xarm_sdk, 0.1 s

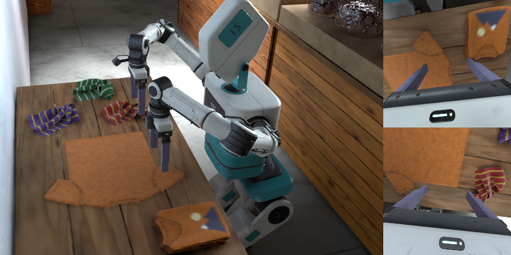R 398 -190 984, 0 0 -100, 0 -100 0, 128. L 405 173 979, 0 0 -100, 0 100 0, 128. Base. Camera 730 1347 1864, -29 -79 -53, -95 31 6
right.set_servo_cartesian([397.8, -189.7, 984.0, -180.0, 0.0, 0.0])
right.set_gripper_position(850)
left.set_servo_cartesian([404.6, 172.7, 978.8, -180.0, 0.0, -179.9])
left.set_gripper_position(850)
base.move(0.0, 0.0, 0.0)

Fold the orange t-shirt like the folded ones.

right.set_servo_cartesian([394.9, -193.9, 965.1, -180.0, 0.0, 0.0])
right.set_gripper_position(691)
left.set_servo_cartesian([391.6, 159.7, 960.8, -180.0, 0.0, -179.9])
left.set_gripper_position(691)
base.move(0.1, 0.0, 0.0)
